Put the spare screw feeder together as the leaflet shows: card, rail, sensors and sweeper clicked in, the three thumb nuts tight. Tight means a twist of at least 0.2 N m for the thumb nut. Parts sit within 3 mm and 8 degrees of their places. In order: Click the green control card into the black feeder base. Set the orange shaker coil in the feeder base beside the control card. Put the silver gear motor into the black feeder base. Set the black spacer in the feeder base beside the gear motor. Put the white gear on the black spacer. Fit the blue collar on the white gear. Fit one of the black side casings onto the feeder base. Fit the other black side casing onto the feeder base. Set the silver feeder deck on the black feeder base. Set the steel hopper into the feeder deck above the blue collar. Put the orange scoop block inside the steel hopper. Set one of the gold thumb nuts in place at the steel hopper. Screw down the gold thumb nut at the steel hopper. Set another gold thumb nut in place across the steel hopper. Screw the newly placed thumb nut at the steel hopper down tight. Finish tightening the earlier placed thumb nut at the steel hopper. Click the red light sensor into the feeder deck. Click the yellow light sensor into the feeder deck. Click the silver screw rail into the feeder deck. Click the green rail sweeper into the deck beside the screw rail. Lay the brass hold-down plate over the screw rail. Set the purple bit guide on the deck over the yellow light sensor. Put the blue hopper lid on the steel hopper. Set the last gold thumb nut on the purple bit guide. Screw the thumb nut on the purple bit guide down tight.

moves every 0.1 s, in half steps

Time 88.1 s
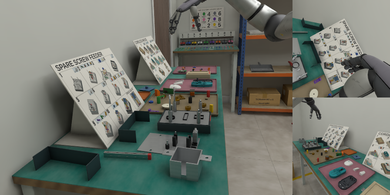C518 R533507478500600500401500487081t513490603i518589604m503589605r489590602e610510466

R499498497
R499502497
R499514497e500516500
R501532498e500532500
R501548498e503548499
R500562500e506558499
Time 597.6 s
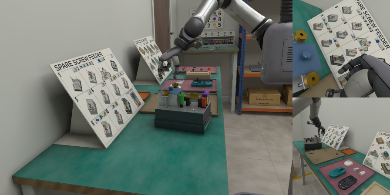C518 R516549480496600500400496493025t513514604i512565605m505537562r492534555e583477538

R496546630
R496546630e530530587
R496546630502498497500e532536584
R496546630
R496546630500498496500
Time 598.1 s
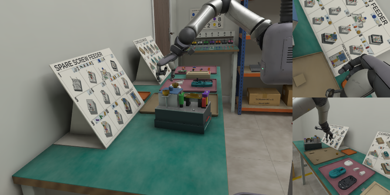C518 R515560509498600500400498492025t513514604i512565605m505537562r492534555e589483556

R497548625
R496552618
R497554602
R497554581
R498550556e505534527
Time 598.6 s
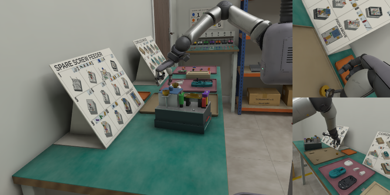C518 R514570531499600500400499491025t513514604i512565605m505537562r492534555e594491567

R499546535e498530518
R500536519e495524511
hold
hold
hold
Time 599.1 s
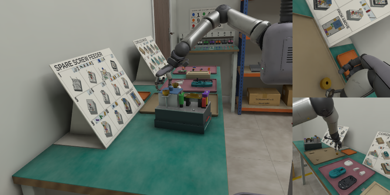C518 R514576534499600500400499491025t513514604i512565605m505537562r492534555e594495569

hold
R501514498
R499528497501500498500
R499536497
R499534497
R501528498
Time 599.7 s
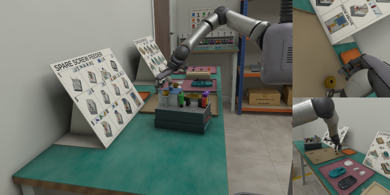C518 R513581534500600500400500491025t513514604i512565605m505537562r492534555e592497569

R501522498
R499516497
R499512497
hold
hold
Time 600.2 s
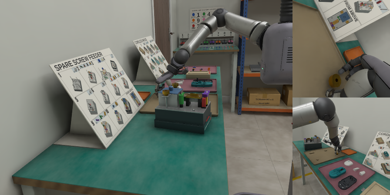C518 R513585534500600500400500491025t513514604i512565605m505537562r492534555e590499569

hold
Rt500504500i500496500
Rt500505500i500495500
Rt500505500
Rt500504500i500495500
Rt500503500i500495500
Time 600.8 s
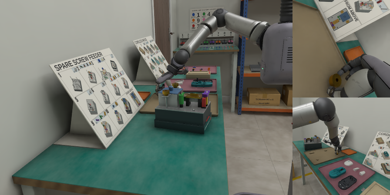C518 R513585535500600500400500491018t513519604i512560605m505537562r492534555e590499569

Rt500503500
Rt500503500i500495500
Rt500503500i500495500
Rt500504500
Rt500501500i501498500
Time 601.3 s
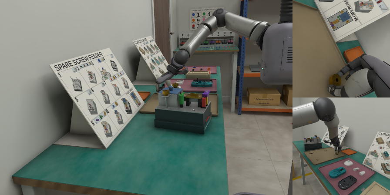C518 R513585534500600500400500491012t513522605i512555606m505537562r492534555e590499569

Rt500505499i501494498m500500499r500500499
Rt500508498i501491497m500500497r500500497
hold
Rt501509498i501491498m500500497
Rm500500497r500500498
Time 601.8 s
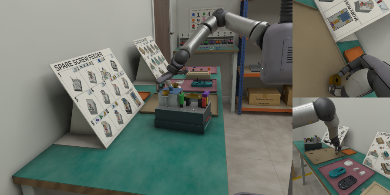C518 R513585535500600500400500491011t513522604i513553605m506537559r492534552e590499569

Rr500500498
Rm500500497r500500498
hold
Rm500500498r500500498
Rm500500498
hold
Rm500501498r500501498
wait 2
R500498496
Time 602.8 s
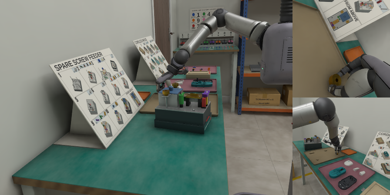C518 R513585535500600500400500491011t513522604i513553605m506538553r492535547e590499569

Rr500501500
hold
hold
hold
hold
R503488495500496500500
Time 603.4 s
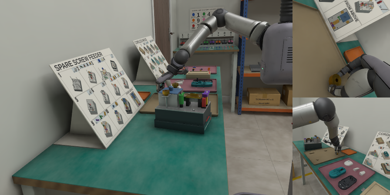C518 R513585534500600500400500491011t513522604i513553605m506538553r492536547e590499569

R506478487500492500500
R513470472500486500500
R519466455500478500500
R527464439500470500500
R531460425500460500500
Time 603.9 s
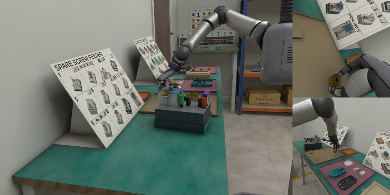C518 R516580528500600500402500480011t513522604i513553605m506538553r492536547e592495568

R534460420500454500500e505474489
R535462418500452500500e504480490
R535464423500450500500e503488495
R532468426500450500500e502500501
R530468429500450500500e498512506
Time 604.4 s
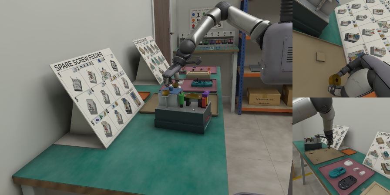C518 R522572513500600500414500450011t513522604i513553605m506538553r492536547e593491566

R529470431500450500500
R528470433500450500500
R529470435500450500500
R528472437498450499500
R528472437498450499500
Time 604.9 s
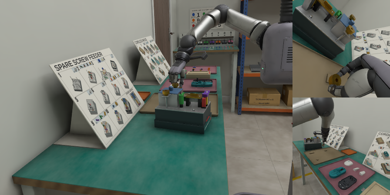C518 R528567500500600500436500423011t513522604i513553605m506538553r492536547e591495567

R526472436500448500500
R526472436500448500500
R526472436500450500500
R528472437500450500500
R529470435500450500500
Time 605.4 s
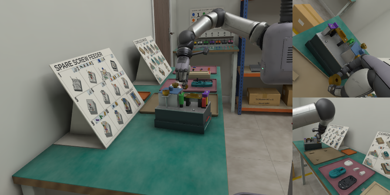C518 R533561487500600501467500406011t513522604i513553605m506538553r492536547e585499565

R528470433498450499500e463520472
R530470429498450499500e460518466
R531468428498450499500e459514460
R534468424500450500500e459508453
R533466421500450500500
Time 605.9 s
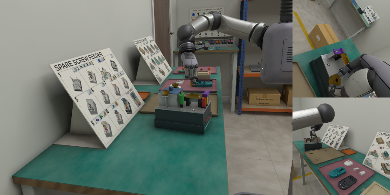C518 R539555474500600500501500400011t513522604i513553605m506538553r492536547e578502557

R534468420500454500500
R534472420500458500500
R530482429499466502500
R527494442499474502500
R518506460500482500500
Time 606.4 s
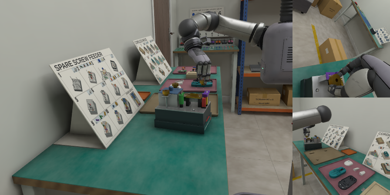C518 R545551459500600500529500404011t513522604i513553605m506538553r492536547e570502546

R512514474498488499500
R506518487
R503518495500496500500
hold
hold
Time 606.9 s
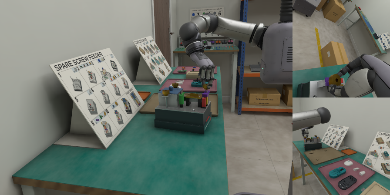C518 R547554456500600500535500406011t513522604i513553605m506538553r492536547e569504543

hold
R501500498
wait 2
Re496518502
Re491540506
Re489558507
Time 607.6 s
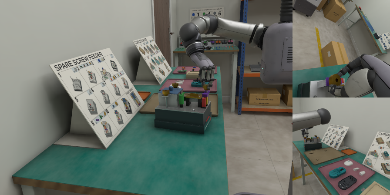C518 R547554456500600500535500406011t513522604i513553605m506538553r492536547e568506543

Re487574506
Re489576503
Re491568499
hold
hold
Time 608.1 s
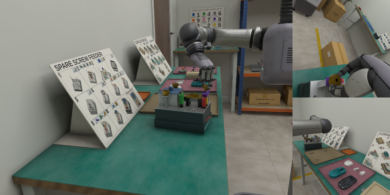C518 R547554456500600500535500406011t513522604i513553605m506538553r492536547e566519544

hold
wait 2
R502500497
R503502495
hold
R502504497
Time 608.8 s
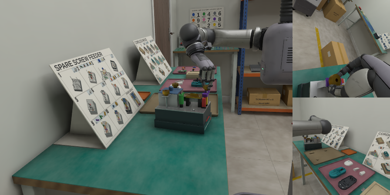C518 R547554455500600500535500406011t513522604i513553605m506538553r492536547e566520543

R501504498
R501506498
hold
hold
R501502498
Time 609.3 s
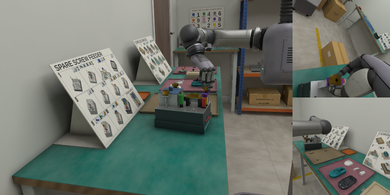C518 R547555455500600500535500406011t513522604i513553605m506538553r492536547e566521543

hold
R502500497
R504500498
R503500499
hold
R502498501
R500498500
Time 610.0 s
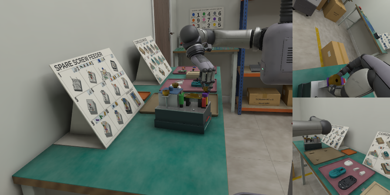C518 R547556455500600500535500406012t513522604i513553605m506538553r492536547e566521543

hold
R498500499499500502500
R501500498
hold
R501500498500500500500
R501502498
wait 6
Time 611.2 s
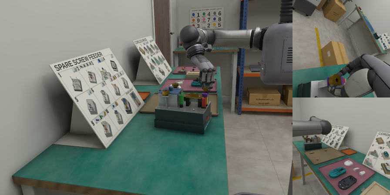C518 R547556455500600499535500406011t513522604i513553606m506538553r492536547e566521543

R501500498500516500500t502514496i502488496
R501500498500532500500t502518495i503484494e509492520
R500500500500546500500
R500500500500550500500t503519494i503484494
R500500500500552500500
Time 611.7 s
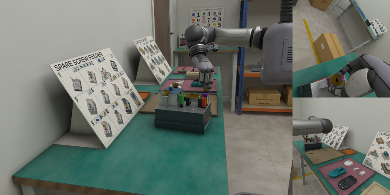C518 R547556455500600500511500401010t512523604i514553605m506538553r492536547e567518547

R501500498500552500500e513472520
R501500498500552500500
R501500498500550500500
R501500498500550500500
R501500498500552500500
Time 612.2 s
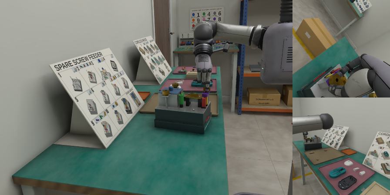C518 R547556456500600500475500403010t512523604i514553605m506538553r492536547e570512550

R501500498500552500500e509466501
R501500498499552502500
R501500498499552502500
R501500498500552500500t505518495i501483494
R501500498498552499500e500476486
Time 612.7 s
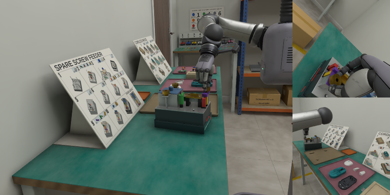C518 R547556456499600500445500416010t512523604i514553605m506538553r492536547e572504549

R501500498498552499500
R501500498500552500500
R501500498500550500500
R501500498500536500500
hold
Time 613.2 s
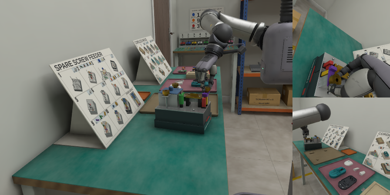C518 R547556456500600500420500441010t514523605i513553605m506538553r492536547e571500545

hold
hold
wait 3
R502496497t501509498i501491498
R502492497t500501500i500499500
R502490497500496500500t500498500i500501500
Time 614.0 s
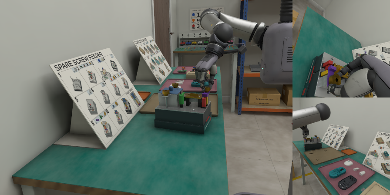C518 R547556456500600500419500442012t514522605i513554606m506538553r492536547e571499544

R505490496500484500500t501497500i500502500
R504492498501450498500t501497500i500503500e504524528
R503496499501412498500t500495500i500507500m500500502r500499502e503546537
R500498500500386500500t499497500i500506499m500499506r500499504
R498498499499376502500i500503499m500498506r500499505e489576521
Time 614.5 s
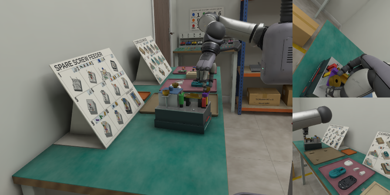C518 R548555456501600501447502415020t514517605i512560606m506538555r492535549e571504549

R498498499497372501500t499500500m500499506r500499505
R498498499497368501500m500500504r500499504e469586471
R501498498497366501500t499501500
R502498497497364501500m500500502r500500502e463562427
R502498497497364501500
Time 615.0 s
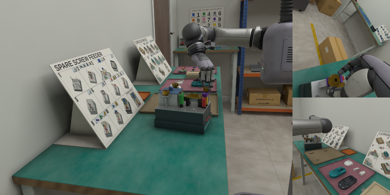C518 R547554456500600501533501406019t513517605i512561605m506537562r492534555e566519543

R502500497498368499500
R502504497498398499500e478516418
R504506498498434499500
R503506499498466499500
hold
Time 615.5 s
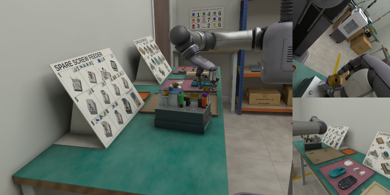C518 R547555455500600500583500444019t513518605i512561605m506537562r492534556e562523529

hold
hold
R501500498
Rt500506500i500496501
hold
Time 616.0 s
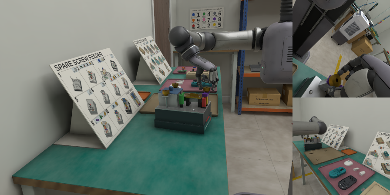C518 R547556456500600499585499447016t513520605i512560606m506537562r492534556e561523528

Rt500506500i500495500
Rt500500499i501493500
Ri501493499
Rt500505499i500496499
Rt501513497i501491497m500500498r500500498
